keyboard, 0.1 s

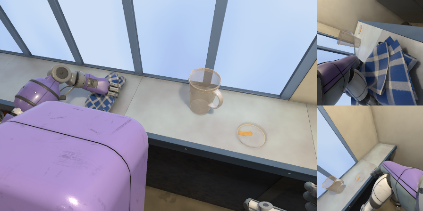R 172 336 85, -35 66 66, 94 27 23, 96, tips 15 -12 123, 21 106 124, 4 106 125, -13 107 122. L -251 662 616, 18 83 52, -96 3 28, 58, tips 14 -7 125, 20 -83 126, 4 -78 126, -13 -73 122. Camera 677, -4 78 63, 100 5 0

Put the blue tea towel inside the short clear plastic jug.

L> x17 middle 0 2 0 ring 0 1 0
